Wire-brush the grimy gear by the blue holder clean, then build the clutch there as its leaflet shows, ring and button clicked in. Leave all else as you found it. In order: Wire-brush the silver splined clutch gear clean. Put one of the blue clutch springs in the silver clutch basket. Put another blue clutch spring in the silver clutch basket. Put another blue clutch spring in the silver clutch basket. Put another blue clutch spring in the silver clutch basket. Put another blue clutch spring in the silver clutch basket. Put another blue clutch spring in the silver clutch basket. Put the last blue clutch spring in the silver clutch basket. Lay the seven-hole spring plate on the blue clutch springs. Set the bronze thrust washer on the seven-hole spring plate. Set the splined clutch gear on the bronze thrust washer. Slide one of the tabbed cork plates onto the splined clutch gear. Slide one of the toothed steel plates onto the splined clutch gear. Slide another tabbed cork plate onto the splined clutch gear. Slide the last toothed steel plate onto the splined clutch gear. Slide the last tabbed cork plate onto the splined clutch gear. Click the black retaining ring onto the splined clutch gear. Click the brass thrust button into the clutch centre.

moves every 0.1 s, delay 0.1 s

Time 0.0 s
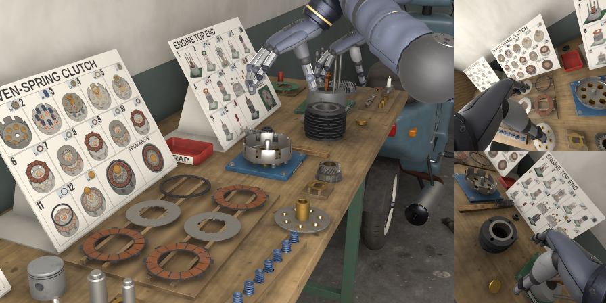C522 R579602632500600500400500500096t515488623i521606624m504606625r487607622l472604602e663503624 L527575517500600500600500501096t515512623i521394624m504394625r487393622l472396602e571548441

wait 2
Ri501500500r500489501l500498501
Ri502500500m501500500r500458494l502476507
Ri502500500m502500500r502437467l506446496
Rm502500500r503449447l507439468
Rr502477457l505461455
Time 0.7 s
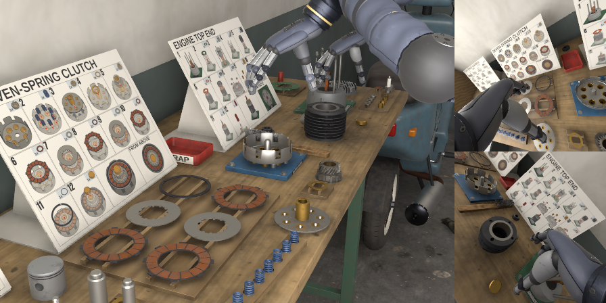C522 R579602632500600500400500500096t515488623i523605624m505606625r488550603l476563606e663503624 L527575517500600500600500501096t515512623i521394624m504394625r487393622l472396602e571548441

Rl501489465
Rr500500496l500500486
Rr500500498l500502495
Rr500500498l500501497
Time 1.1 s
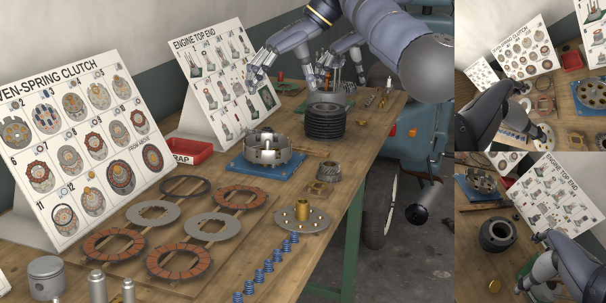C522 R579602632500600500400500500096t515488623i523606624m506606625r490540571l478538563e663503624 L527575517500600500600500501096t515512623i521394624m504394625r487393622l472396602e571548441

R497500498499500502500r500500498
R492500496497501505500r500500498
R487500494496502508500r500500498l501500499
R483499493495502511500
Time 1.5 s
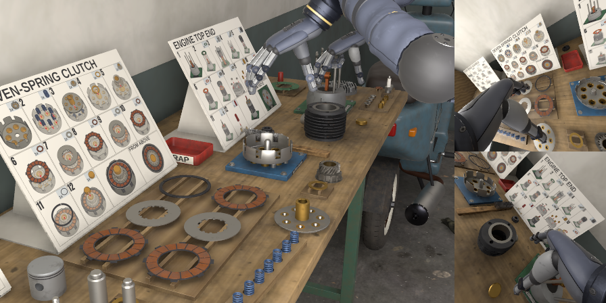C522 R576602630495600497400495501096t515488623i523606624m506606625r490540568l478539561e664506626 L527575517500600500600500501096t515512623i521394624m504394625r487393622l472396602e571548441

R479498491493503513500
R475497489492505515500r500501499
R472495488491506516500
R470494487491508517500e501535521
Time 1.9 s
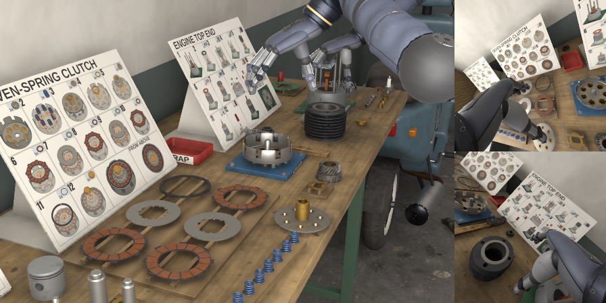C522 R565601626474596488404474508096t515488623i523606624m506606625r490540567l479539560e666517634 L527575517500600500600500501096t515512623i521394624m504394625r487393622l472396602e571548441

R468494486490510517500e499541522
R468495486489511515500e494545521
R469495484489511513500e490548519
R470497480490511510500e484549517
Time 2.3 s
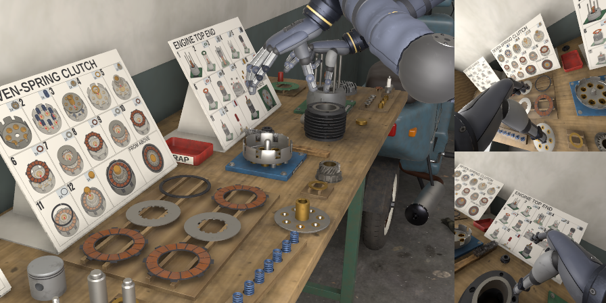C522 R550598620449583479415455528096t515488623i523606624m506606625r490540566l479539560e664536643 L527575517500600500600500501096t515512623i521394624m504394625r487393622l472396602e571548441

R471499476490511507500e476549513
R473501470490510503500e469547509
R476503463490508499500e464544505
R481505457492505495500e459541500
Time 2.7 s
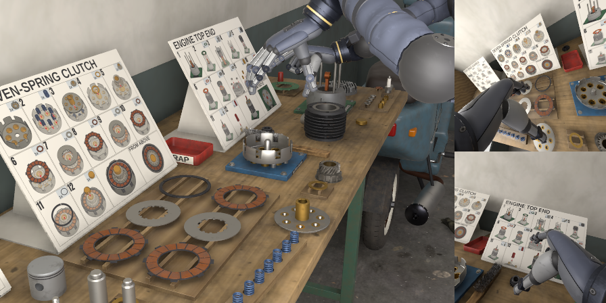C522 R537597608439576475425455548096t515488623i523606624m506606625r490540566l479539560e651557647 L527575517500600500600500501096t515512623i521394624m504394625r487393622l472396602e571548441

R486505450495502491500e454536496
R491504445497499489500e451529491
R497502441500495488500e450522487
R505502440503492486500e450517483
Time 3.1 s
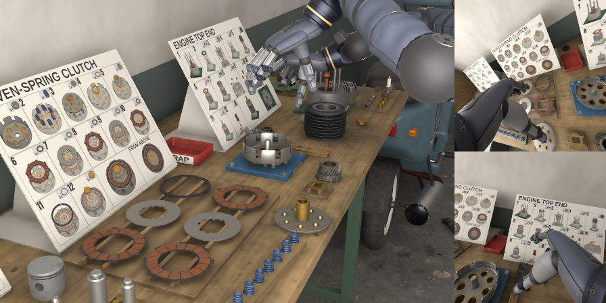C522 R532600584450582470420470552096t515488623i523606624m506606625r490540566l479539560e629570644 L527575517500600500600500501096t515512623i521394624m504394625r487393622l472396602e571548441

R511499441505489486500e451511479
R517497445508487486500e454505478
R521496450510486487500e457499477
R523495457511486488500
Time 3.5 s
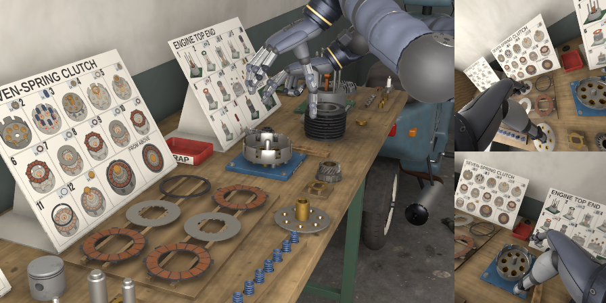C522 R539600559474593472407485534096t515488623i523606624m506606625r490540566l479539560e608573634 L527575517500600500600500501096t515512623i521394624m504394625r487393622l472396602e571548441

R524494464512486490500
R524494471513487491500
R522494477512488493500
R519494483510489494500
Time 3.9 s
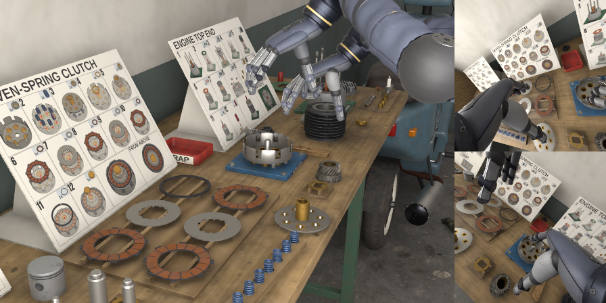C522 R550598545493599487401495513096t515488623i523606624m506606625r490540566l479539560e595570624 L527575517500600500600500501096t515512623i521394624m504394625r487393622l472396602e571548441

R515496488509492495500
R511497492507494497500
R507498495504496498500
R503499498502498499500
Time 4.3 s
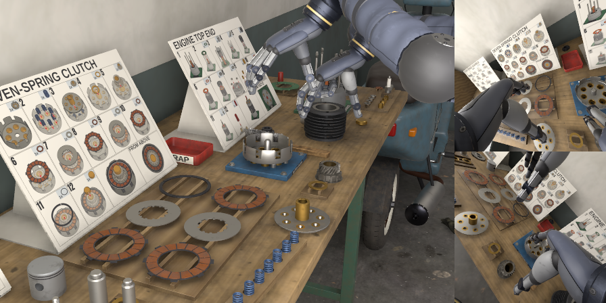C522 R556596540500600499400500500096t515488623i523606624m506606625r490540566l479539560e589567619 L527575517500600500600500501096t515512623i521394624m504394625r487393622l472396602e571548441

hold
hold
R500510500t500505501i500492501m500495500
R500523500t500512501i500485501m500488500
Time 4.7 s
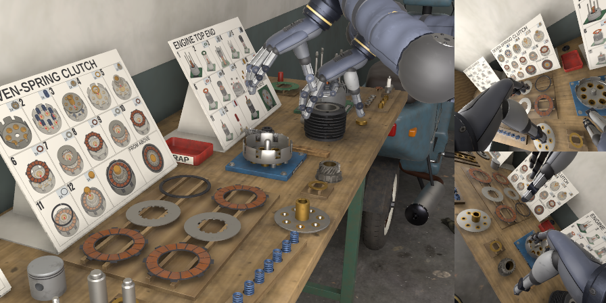C522 R557596540500600500400500499096t515488623i523605624m506606625r490540566l479539560e589568619 L527575517500600500600500501096t515512623i521394624m504394625r487393622l472396602e571548441

R500532501t500511501i501486501m500488500e506513504
R501536501t500513500i501489500m500488500
R501532500t500512500i500489500m500488500
R500524500t500512500i500496500m500488500
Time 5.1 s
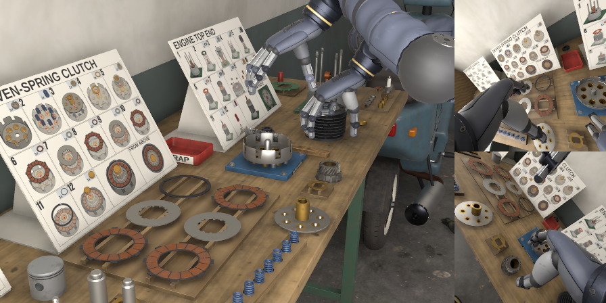C522 R557611540500600500400500499072t515503624i524588626m506591625r490540566l479539560e592575620 L527575517500600500600500501096t515512623i521394624m504394625r487393622l472396602e571548441

R500513500t500506500i500496500m500495500
Rt499500500i500499500
Rt500509499i499493499m500496499r500500499l500500499
Rt500502500i500499500m500498500r500500499l500499500
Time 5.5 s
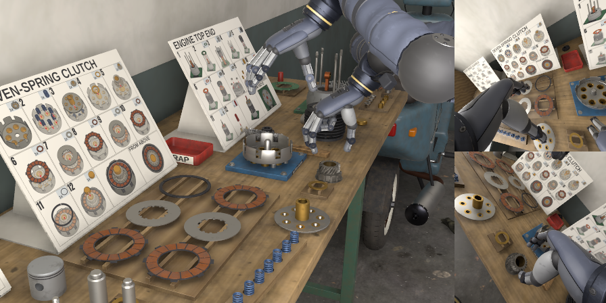C522 R557616540500600500400500499058t515510624i524582626m506584625r490540566l479539560e593577620 L527575517500600500600500501096t515512623i521394624m504394625r487393622l472396602e571548441

R500501500t501512499i500494499m500493499l500500499
R500507499t500497500i500502500m500501500r500500501l500500501
R500514498499500501500i500502500m500501500
R500518498
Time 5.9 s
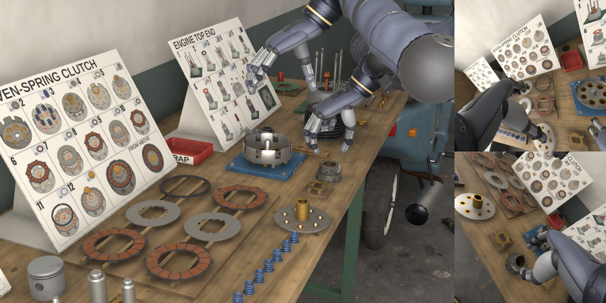C522 R557618540500600500400500499048t515517624i523579625m506579625r490540566l479539560e593579620 L527575517500600500600500501096t515512623i521394624m504394625r487393622l472396602e571548441

R500518500
R500515500
R500510500r500500499l500500499
R501505500
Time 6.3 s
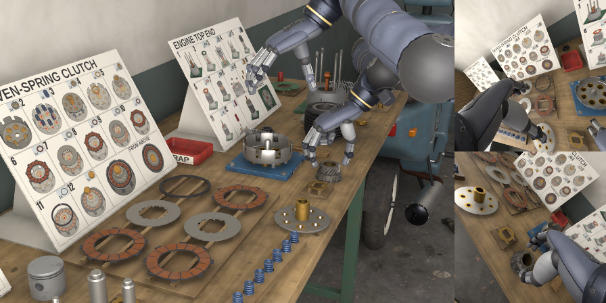C522 R557625540499600499400499499054t515513624i524581625m506581625r490540567l478539560e595582620 L527575517500600500600500501096t515512623i521394624m504394625r487393622l472396602e571548441

hold
R500500500
hold
Rt500505500i500496500m500496500
Ri500495500
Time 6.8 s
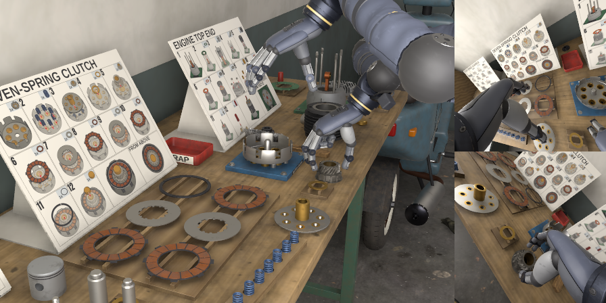C522 R557626540499600499400499499052t515513624i524581625m506580625r490540566l478539559e595583620 L527575517500600500600500501096t515512623i521394624m504394625r487393622l472396602e571548441

Rt500505500i500495500m500495500
Rt500504500i500495500m500496500
Rt500499500i500495500m500496500
Ri500495500m500496500
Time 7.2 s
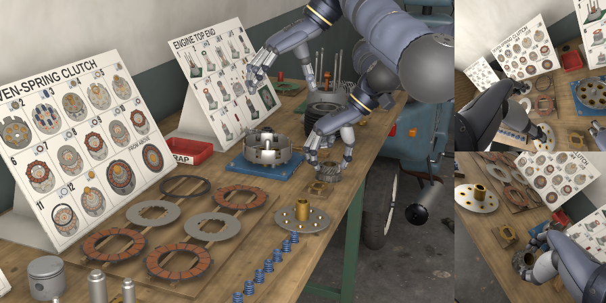C522 R557626540499600499400499499043t515517624i524574625m506575625r490540566l478539559e595582620 L527575517500600500600500501096t515512623i521394624m504394625r487393622l472396602e571548441

Rt500501500i501500500m501500500
Rt501513498i500497499m500497499r500500499l501500499
Rt502524495i499492498m500492497r500500497l501500497
Rt503530493i498487497m499488496
R500498500t502527493i498486497m500487496r500500497
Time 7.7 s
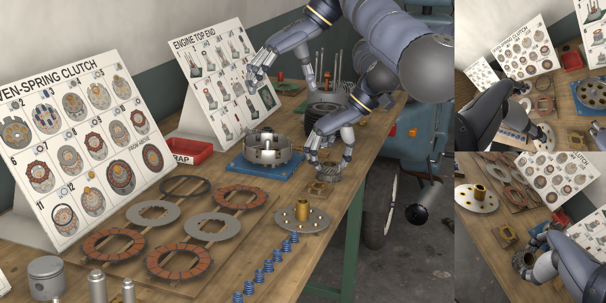C522 R557626540499600499400499499040t515519624i524573625m506574625r490540564l479539557e595583620 L527575517500600500600500501096t515512623i521394624m504394625r487393622l472396602e571548441

R499490502t502528493i498485497m500486496r500500497l501500498e498490500
R498480506l501501498
R495474515r500500497l500501498
R491471525l500500498
